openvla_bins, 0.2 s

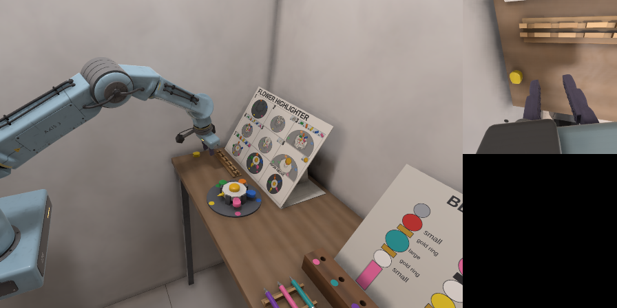R -98 -26 1069, 6 71 71, 61 53 -59, 31. Base. Camera 596, 3 -86 -51

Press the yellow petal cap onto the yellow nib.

107 121 154 136 140 140 111 128 128 128
